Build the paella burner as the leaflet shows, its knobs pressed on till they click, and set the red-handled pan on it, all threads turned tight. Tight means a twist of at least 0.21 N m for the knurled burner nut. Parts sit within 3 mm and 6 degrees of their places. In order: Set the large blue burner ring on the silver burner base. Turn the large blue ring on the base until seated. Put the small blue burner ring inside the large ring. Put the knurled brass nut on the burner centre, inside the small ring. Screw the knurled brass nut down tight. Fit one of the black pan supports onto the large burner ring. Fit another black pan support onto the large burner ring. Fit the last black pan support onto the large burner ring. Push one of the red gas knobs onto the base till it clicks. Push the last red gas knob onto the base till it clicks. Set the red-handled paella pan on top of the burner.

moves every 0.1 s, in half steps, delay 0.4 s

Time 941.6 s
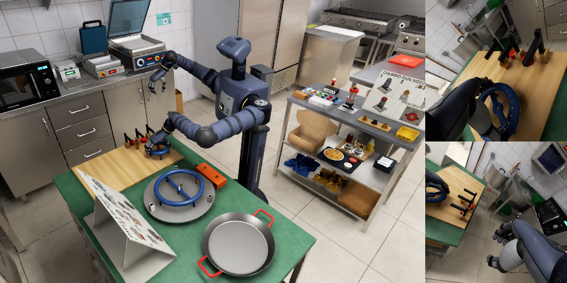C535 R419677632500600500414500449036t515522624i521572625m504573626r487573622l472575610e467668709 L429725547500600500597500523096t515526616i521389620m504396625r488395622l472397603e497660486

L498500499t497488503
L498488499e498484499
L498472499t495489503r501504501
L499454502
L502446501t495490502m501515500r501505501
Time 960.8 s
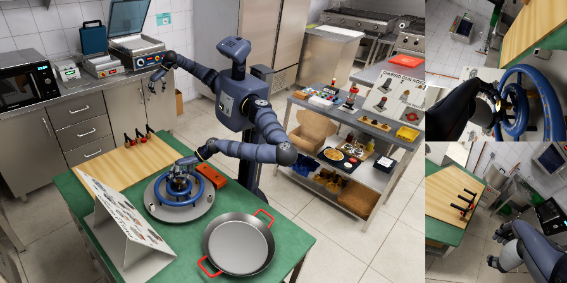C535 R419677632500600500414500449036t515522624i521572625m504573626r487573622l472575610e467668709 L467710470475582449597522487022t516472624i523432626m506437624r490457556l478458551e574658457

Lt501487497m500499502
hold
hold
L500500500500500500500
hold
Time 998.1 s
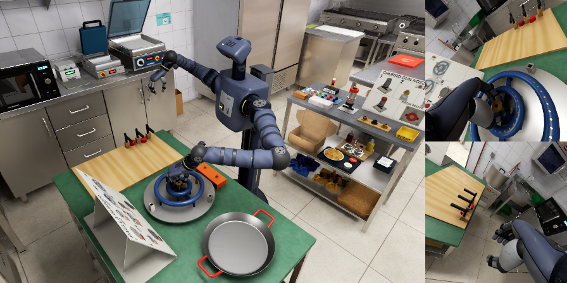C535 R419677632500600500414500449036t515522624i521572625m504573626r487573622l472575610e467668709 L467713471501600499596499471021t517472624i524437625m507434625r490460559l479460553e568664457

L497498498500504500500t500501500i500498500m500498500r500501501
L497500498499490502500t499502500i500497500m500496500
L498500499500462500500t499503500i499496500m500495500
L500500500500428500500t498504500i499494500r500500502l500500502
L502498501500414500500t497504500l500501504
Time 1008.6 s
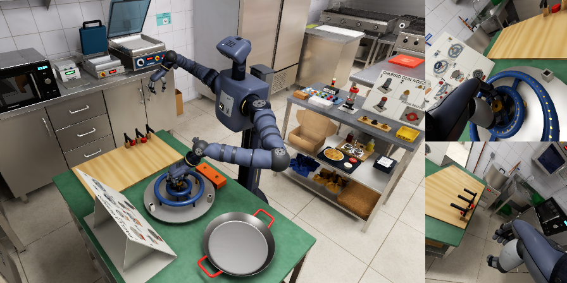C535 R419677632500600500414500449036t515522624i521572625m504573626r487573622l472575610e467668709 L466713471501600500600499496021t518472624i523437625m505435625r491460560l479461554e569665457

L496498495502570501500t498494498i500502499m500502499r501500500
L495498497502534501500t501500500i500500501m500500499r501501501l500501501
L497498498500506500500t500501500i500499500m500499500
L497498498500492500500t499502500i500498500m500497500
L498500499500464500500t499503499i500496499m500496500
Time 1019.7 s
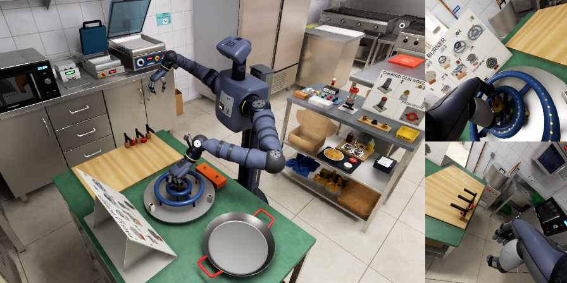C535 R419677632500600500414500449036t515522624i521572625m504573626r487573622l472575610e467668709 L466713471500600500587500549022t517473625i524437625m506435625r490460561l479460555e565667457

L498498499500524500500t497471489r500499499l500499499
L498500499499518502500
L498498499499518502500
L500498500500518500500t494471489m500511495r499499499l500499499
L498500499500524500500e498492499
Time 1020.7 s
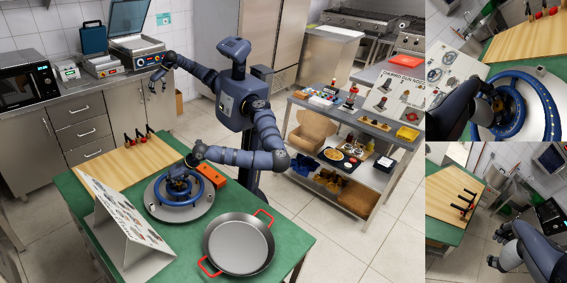C535 R419677632500600500414500449036t515522624i521572625m504573626r487573622l472575610e467668709 L466713471500600500600500494021t520473625i524436625m506436625r490458556l478458551e569666457

L499498502500520500500t489471488
L500500500500494500500
hold
Lt488471489
hold
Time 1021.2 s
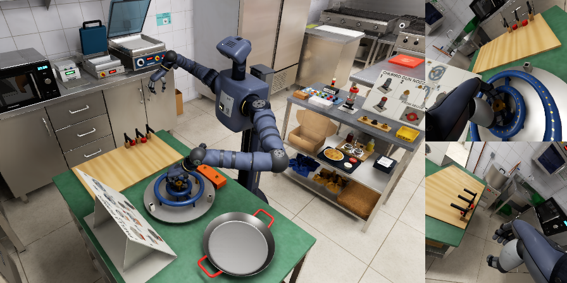C535 R419677632500600500414500449036t515522624i521572625m504573626r487573622l472575610e467668709 L466713471500600500595500468021t522473625i524436625m506437625r490457556l478458551e567667457

hold
L500500500500500500500t494484496i499508498m500506498
L500500500500498500500t499498500i500501500m500501500
L500500500500496500500t500501500i500499500m500499500
L500500500500490500500t500502500i500497500m500497500
L500500500500468500500t499503500i500496500m500496500
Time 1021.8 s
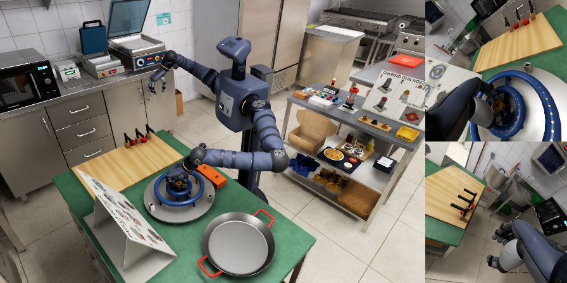C535 R419677632500600500414500449036t515522624i521572625m504573626r487573622l472575610e467668709 L466713471500600500596500471022t520473625i524436625m506436625r490457556l478458551e568666457

L500498500500448500500t498505500i500494500m500493500r500501502l500501501
L499498502501462503500t496504499m500495500r500503503l500501503
Lr500502506l501502506
L500500500500498500500t497500500m500499500r500501504l501501504
Lt498499500r500500503
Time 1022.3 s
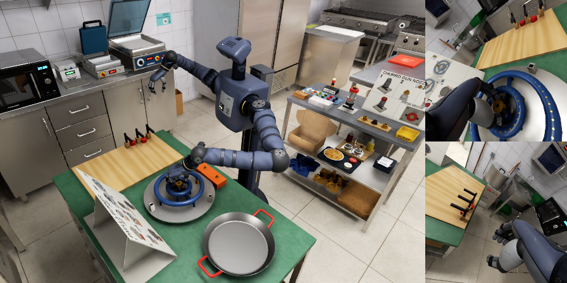C535 R419677632500600500414500449036t515522624i521572625m504573626r487573622l472575610e467668709 L466713471500600500599500484028t521476625i524433626m506433625r490457556l478458551e569666457

Lr500500502l500500502
Lr500500502
Lr500500502
L503500499r500500502l500500502
Lr500500502
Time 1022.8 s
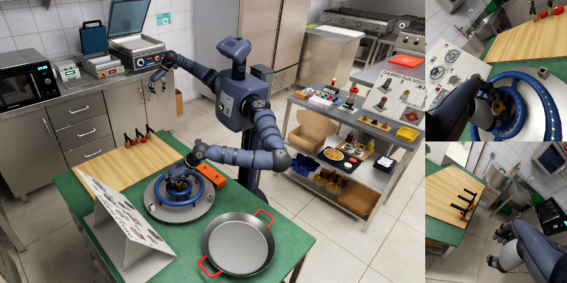C535 R419677632500600500414500449036t515522624i521572625m504573626r487573622l472575610e467668709 L466713471500600500600500501036t516479624i524428626m506428625r490460563l478460557e569666457

Lr500500502
Ll501501501
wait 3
Lt499496500i500505500m500504500
Lt499495500i500506500m500505500
Li500506500m500505500
Lt500496500i500506500m500505500
Lt500501500i500506500m500505500
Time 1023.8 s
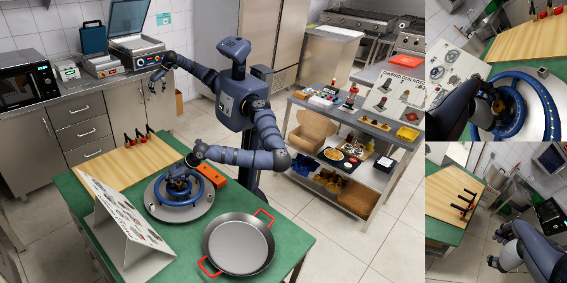C535 R419677632500600500414500449036t515522624i521572625m504573626r487573622l472575610e467668709 L466713471500600500600500501036t516479624i524428626m506428625r490460566l479461560e570666457

Lt500499500i499502500m500501500
Lt501486497i498506498m500505498r500500499l500500499
Lt503473492i498512496m499510495r500500497l500500497
L503500499500502500500t504465486i498517493m499515493l501500497
L500500500500518500500r500500497
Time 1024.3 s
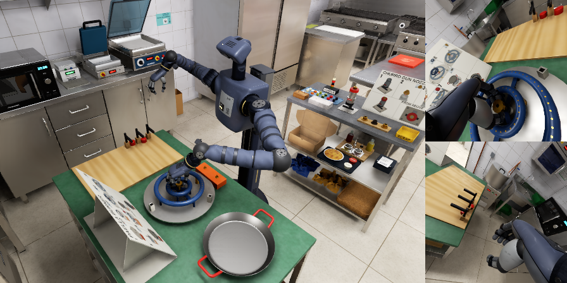C535 R419677632500600500414500449036t515522624i521572625m504573626r487573622l472575610e467668709 L466713471500600500600500501026t515476625i524436626m506434626r490460566l479461560e570666457

L500498500500534500500t503467487i497518493m500517493r500500497l501499498
L500498500500542500500l500500498
L499498502500544500500t500468487m500516493r500500497l500500498
L501498503500544500500t497467487m500514494r500500497l500500498
L502498504500542500500
L502498504500532500500t492467486i497519493r500499497l500499498
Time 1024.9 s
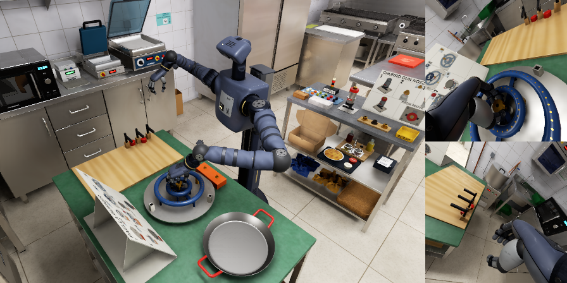C535 R419677632500600500414500449036t515522624i521572625m504573626r487573622l472575610e467668709 L467713470500600500599500484021t519472624i525436625m506436625r490460562l479460556e569666457

L502498504500522500500t489467486i497520493l500499498
L504498505500518500500
L503498507500518500500t486468486m500511495r500499499l500499499e491496499
L503498507500518500500
L503498507500518500500t484467486r499499499l500499499
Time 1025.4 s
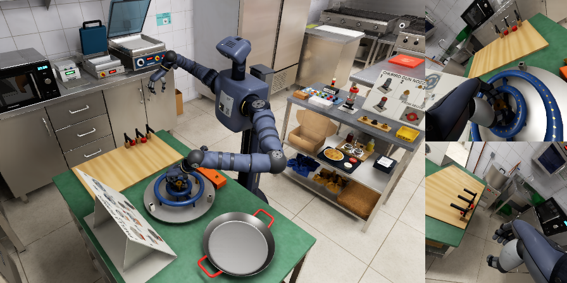C535 R419677632500600500414500449036t515522624i521572625m504573626r487573622l472575610e467668709 L466713470500600500588500453020t526472624i524435626m506439624r490459558l479460553e565668457

hold
Lt495468487r500498499
hold
hold
L501498503500500500500
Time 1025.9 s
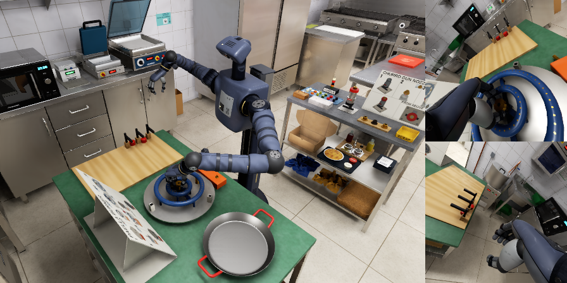C535 R419677632500600500414500449036t515522624i521572625m504573626r487573622l472575610e467668709 L466713470499600500581501442021t515472624i524434626m506439625r490458556l478458551e563668457

hold
hold
L502498504
L500500500500500500500
hold
hold
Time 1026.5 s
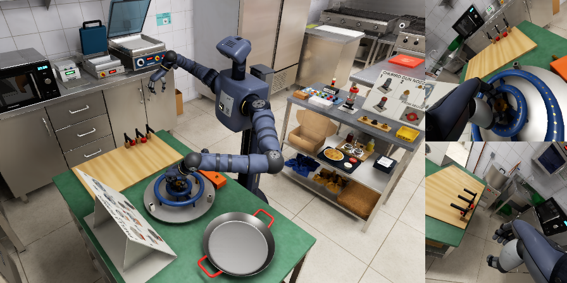C535 R419677632500600500414500449036t515522624i521572625m504573626r487573622l472575610e467668709 L466713470499600500582501443021t514472624i524434626m506439625r490457556l478458551e563668457

hold
L501498505498506499500t497477492i498516495m500507497
L505498508498508499500t499493498i500505499m500502499
L504498509t500501500i500499500m500499500
L505500508501502498500t500502500i500498500m500498500
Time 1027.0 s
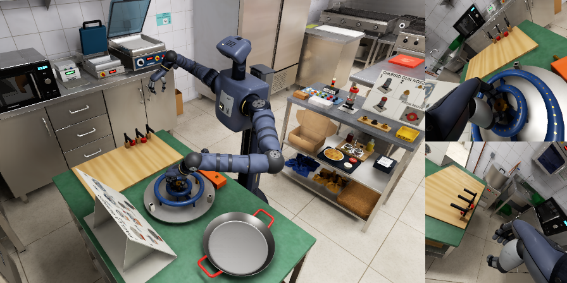C535 R419677632500600500414500449036t515522624i521572625m504573626r487573622l472575610e467668709 L466713470499600501583501444020t514472624i524434626m506439625r490457556l478458551e563668457

Lt499502500i500497500m500496500
Lt500503500i500496500m500495500
L502500504t500506500i500495500m501491500r500501502l500501501
Lt500504500i500497499m501491500r500502506l501502505
Lt500501500m501495500r500502504l500502504
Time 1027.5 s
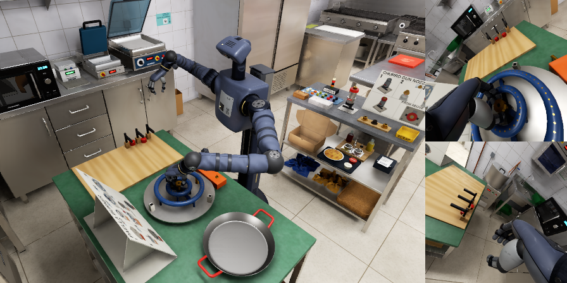C535 R419677632500600500414500449036t515522624i521572625m504573626r487573622l472575610e467668709 L466713470500600500581500442026t515475624i524432626m506436625r490457556l478458551e563668457

L500490500m500499500r500502506l501501506
L500472500m500502500r500501505
L500452500i500501500l501501504
L500438500m500501500l500500502
L500438500r500500501l500500501
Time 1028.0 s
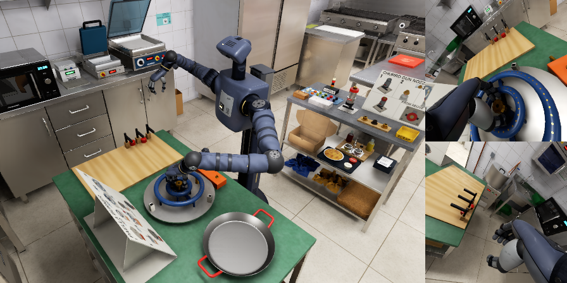C535 R419677632500600500414500449036t515522624i521572625m504573626r487573622l472575610e467668709 L467713471500600500581500442038t514479624i524427625m507426625r490459560l478460555e563668457

L500450500
L500470500
hold
L500498500
hold
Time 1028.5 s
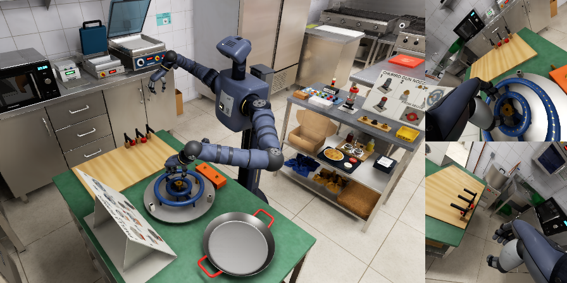C535 R419677632500600500414500449036t515522624i521572625m504573626r487573622l472575610e467668709 L467699471500600500581500442036t514479624i524428625m507428625r490460565l479461559e562664456

hold
Rt500499501i500502501
Rt500492502i500510502m501505501r501495498l501499499
Rt500480502i501518502m501516502r501481486l503485495
Rt500472499i502527499m502527501r502470467l506470481
Rt501475497i502523497m502527499r502474453l506468464
Rm502518498r501488461l503480460
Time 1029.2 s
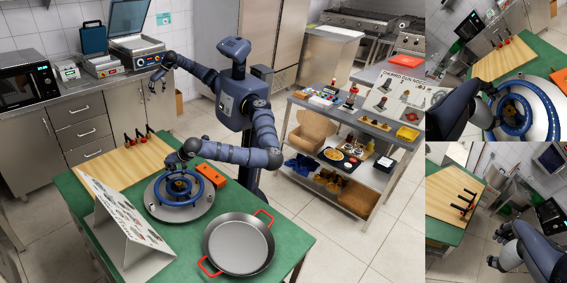C535 R419677632500600500414500449037t515521625i521574626m504573626r487573622l472575610e467668709 L466696471500600500581500442036t514479624i524428625m507428625r490460565l479461559e561663456

Rt500493498m501508498r501498478
hold
hold
Rr500500499l501500498 B500500505
B500500519
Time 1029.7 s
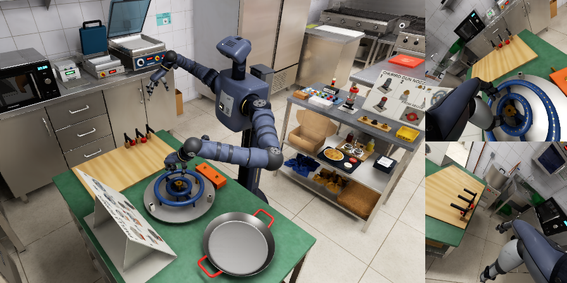C535 R419677632500600500414500449096t515489623i523604625m506605626r490540570l479538569e467668709 L466696471500600500581500442036t514479624i524428625m507428625r490460565l479461559e561663456

Rl501500498 L501500498 B500500537
R500498496 L505500496 B500500551
B500500557
Rl500501499 B500500553
B500500541
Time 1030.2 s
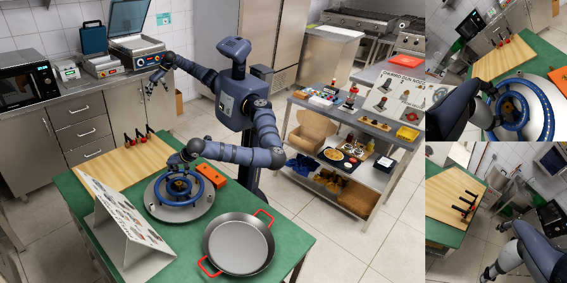C535 R417677628500600500416500446096t515487623i523604625m506606625r490540566l479538562e465668708 L471696468500600500583500445036t514479624i524428625m507428625r490460565l479461559e564663457

B500500524
R499502504l500500499
L496500501
L496500501
hold
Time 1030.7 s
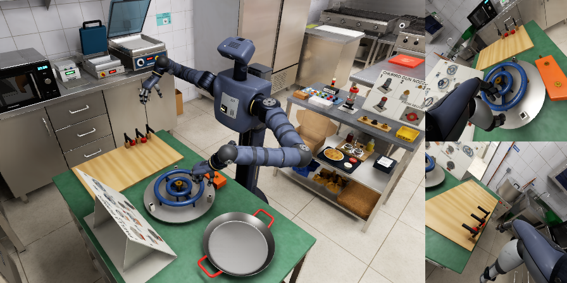C535 R414677603500600500427500431096t515487623i523604625m506606625r490540566l479539560e445668690 L496696456500600500592500461036t514479624i524428625m507428625r490460565l479461559e591663463

hold
hold
R494508489t500508501i500492500m500491500 L520492508500496500500
R485520475t500512501i500488500m500488500 L544484515500490500500
R478532459t500513501i500488500m500488500 L570474523500486500500
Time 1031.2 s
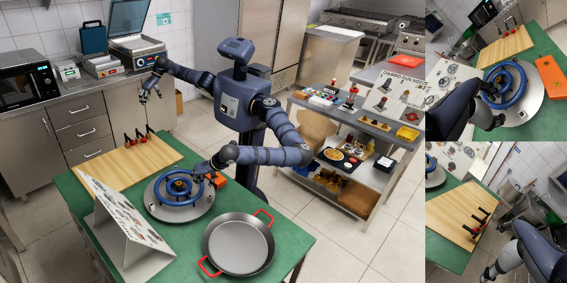C535 R414677603500600500428500431096t515487623i523604625m506606625r490540566l479539560e444668689 L496696456500600500592500461036t514479624i524428625m507428625r490460565l479461559e592663463

R471538447t500513500i501489500m500488500 L588468529500482500500
R468544438t500513500i501487500m500488500 L597462532500480500500
R463548434t500513500i500488500m500488500 L601462533501480499500
R462552433t500512500i500488500m500488500 L601462533501478499500
R462550433t500511500i500488500m500488500 L601462533500478500500
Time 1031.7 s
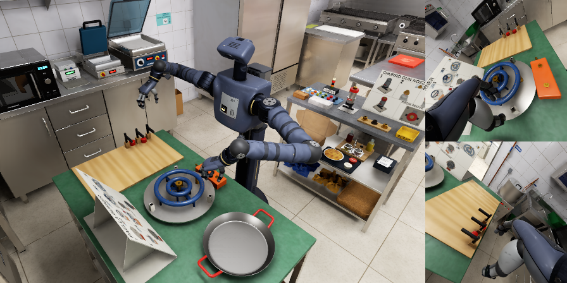C535 R410682596501600500428500431077t515500624i523591625m506594625r490540566l479539560e442665688 L507692460500600500595500469036t514479624i524428625m507428625r490460565l479461559e601662466

R465546438t500509500i500490500m500488500 L597462532500480500500
R471540447t500509500m500495500 L590464531503482500500e572492578
R478530459t500502500i500497500m500495500 L570472523503486500500e552500564
R484520473t500503500e485482475 L547482515501490499500e532498545
R491510486i500498500 L523492508
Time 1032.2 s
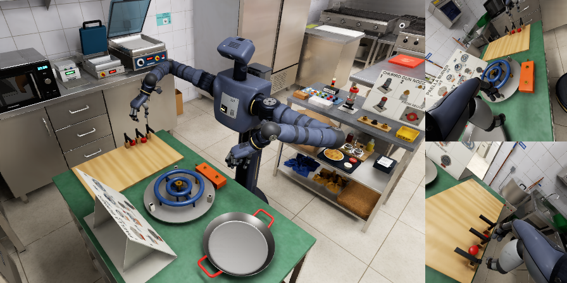C535 R399697577501600500428501431036t515520624i524570625m506572625r490540566l479539560e428652674 L537681470500600499600500490036t514479624i524428625m507428625r490460565l479461559e633654488

Rt501509498i499495499m500496499r500500498l500501498
Rt500503500i500499500m500498500r500501500l500501500
Rt500500501i500502500m500501500r500500501
R500502500t499497501r500500501l500500501
R500514500
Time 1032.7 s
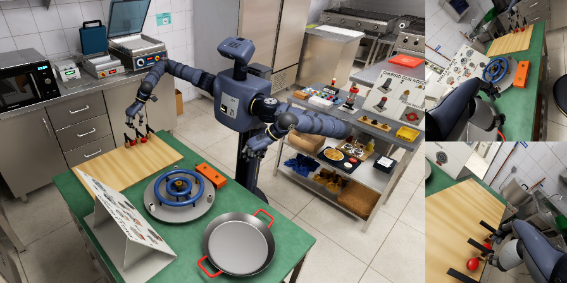C535 R396702570500600500428500431027t515525624i524566625m506567625r490540566l479539560e425649668 L548677474500600500600500498036t514479624i524428625m507428625r490460565l479461559e642654498

R497528500
R497534500
R500536500
R500534500
R501528501499500501500
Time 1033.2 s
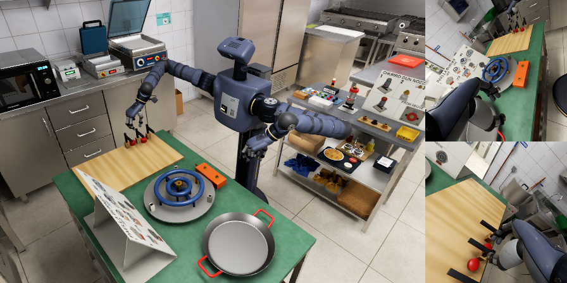C535 R396704570500600500428500431026t515527625i524567625m506568625r490540566l478539560e425649668 L548677474500600500600500498036t514479624i524428625m507428625r490460565l479461559e641654498

R501514501
R500504500
hold
Rt500505500i500496500m500496500
Rt500506500i500495500m500495500
